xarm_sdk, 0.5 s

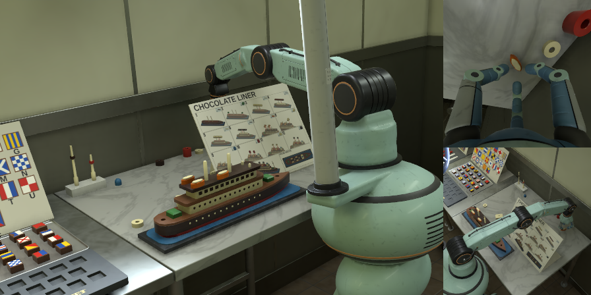R 711 -118 870, 9 -1 -100, 99 -7 9, 33, tips 0 -25 147, 22 12 146, -21 12 146. Base. Camera -776 1048 1430, 75 -59 -30, -63 -77 -6
arm.set_servo_cartesian([710.8, -118.1, 869.8, 174.7, 0.4, 85.8])
arm.set_gripper_position(196)
arm.move_thumb(0.0, -24.7, 146.7)
arm.move_index(21.5, 12.1, 146.3)
arm.move_middle(-20.7, 11.9, 146.2)
base.move(0.0, 0.0, 0.0)

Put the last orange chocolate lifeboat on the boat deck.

arm.set_servo_cartesian([707.9, -116.8, 848.9, 174.7, 0.4, 85.8])
arm.set_gripper_position(233)
arm.move_thumb(0.0, -27.7, 146.7)
arm.move_index(23.6, 14.1, 146.3)
arm.move_middle(-23.7, 13.9, 146.2)
